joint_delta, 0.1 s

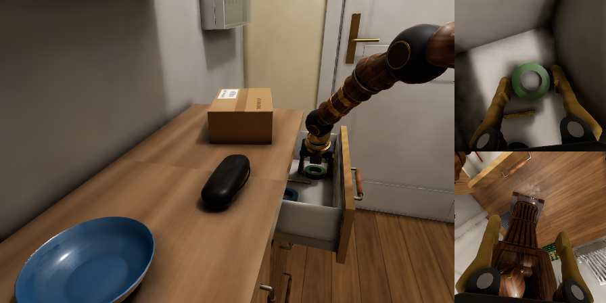R joints 131 11 74 101 128 78 -100, 365 12 409, 0 0 -100, 0 -100 0, 100. L joints 86 -9 -5 41 38 -29 -67, 638 110 18, 28 -29 -92, -71 -70 1, 72. Torso joints 427. Camera 60 688 486, 81 -38 -45, -45 -89 -4

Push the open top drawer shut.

L509501508517504510493500
